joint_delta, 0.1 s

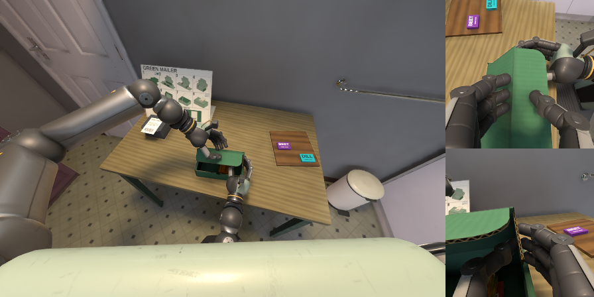R joints -16 5 -54 109 68 9 83, 459 -97 912, 96 -27 3, -27 -96 -3, 0, tips 0 -10 144, 23 5 146, 0 7 147, -23 9 145. L joints 71 40 -70 109 -68 10 145, 469 2 984, -10 -64 -76, -98 21 -4, 26, tips 0 23 145, 23 -21 146, 0 -21 146, -23 -21 146. Torso joints 743. Base. Camera 127 -1 1461, 59 -2 -80, -3 -100 0

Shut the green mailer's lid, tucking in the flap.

R500500500498499500499500t500507496i500496499m500494497r500498499 L491504498504506493496501t500500500i500500500m500500500 B500500500
